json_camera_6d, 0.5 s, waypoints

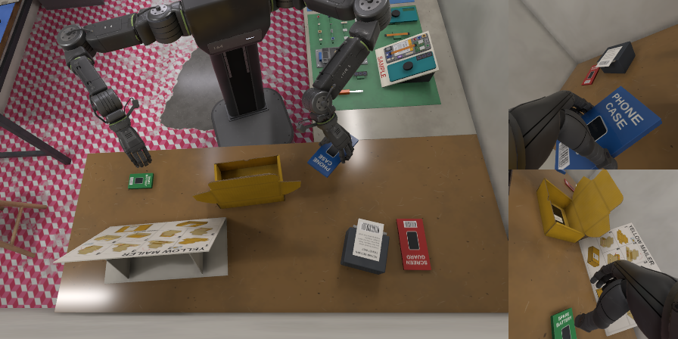R -374 -48 1084, -1 54 84, 63 65 -42, 55, tips 13 5 104, 18 73 105, 3 73 105, -11 74 102, -23 76 91. L 257 -56 1051, 8 44 90, -74 -58 35, 79, tips 12 10 104, 17 -83 106, 3 -81 105, -10 -81 102, -23 -83 88. Base. Camera 1089, -11 -37 -92
{"right": {"position": [-0.374, -0.048, 1.084], "rotation": [0.777, -0.525, 0.349, 0.630, 0.654, -0.418], "gripper": 0.055, "thumb": [0.013, 0.005, 0.104], "index": [0.018, 0.073, 0.105], "middle": [0.003, 0.073, 0.105], "ring": [-0.011, 0.074, 0.102], "little": [-0.023, 0.076, 0.091]}, "left": {"position": [0.257, -0.056, 1.051], "rotation": [-0.671, 0.688, -0.274, -0.737, -0.580, 0.347], "gripper": 0.079, "thumb": [0.012, 0.010, 0.104], "index": [0.017, -0.083, 0.106], "middle": [0.003, -0.081, 0.105], "ring": [-0.010, -0.081, 0.102], "little": [-0.023, -0.083, 0.088]}, "base": [0.000, 0.000, 0.000]}

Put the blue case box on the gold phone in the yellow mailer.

{"right": {"position": [-0.374, -0.048, 1.084], "rotation": [0.777, -0.525, 0.349, 0.630, 0.654, -0.419], "gripper": 0.055, "thumb": [0.012, 0.005, 0.104], "index": [0.017, 0.073, 0.106], "middle": [0.003, 0.073, 0.105], "ring": [-0.011, 0.074, 0.102], "little": [-0.023, 0.076, 0.092]}, "left": {"position": [0.102, -0.035, 1.060], "rotation": [-0.906, 0.401, -0.135, -0.420, -0.814, 0.402], "gripper": 0.064, "thumb": [0.012, -0.004, 0.106], "index": [0.017, -0.079, 0.107], "middle": [0.004, -0.076, 0.106], "ring": [-0.010, -0.079, 0.102], "little": [-0.024, -0.083, 0.089]}, "base": [0.000, 0.000, 0.000]}
